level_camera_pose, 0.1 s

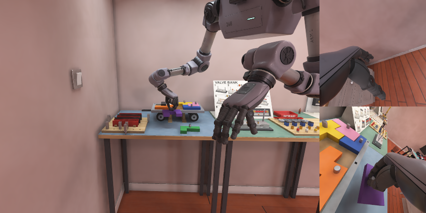R 77 312 1193, 0 100 1, 99 1 -17, 5, tips 15 36 124, 21 54 125, 5 56 125, -12 41 57, -27 39 52. L 203 193 468, 5 100 -8, 95 -2 32, 96, tips 15 12 123, 26 -105 124, 5 -106 125, -16 -106 122, -40 -102 103. Base. Camera 415, 0 24 97, 100 0 0
R519578548500600501599501483005t500500500i500500500m500500500r500500500l500500500 L551548367505600492595498532096t500500500i500500500m500500500r500500500l500500500 B500500500

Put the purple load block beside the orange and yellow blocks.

R520577548500600500598500483000t502519492i499491496m500489494r500501498l500501499
